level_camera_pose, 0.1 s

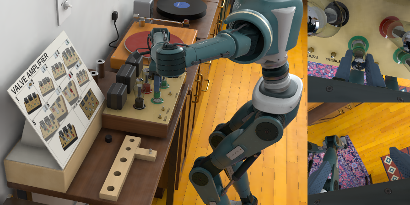R 412 776 2104, 0 100 0, 41 0 91, 110. L 54 952 1550, 1 100 0, 23 0 97, 24. Base. Camera 1848, 2 55 83, 100 -4 0
R603694776500600500541500591110 L514738638501600500523500597024 B500500500

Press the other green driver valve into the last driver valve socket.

L514739637501600500522500598000
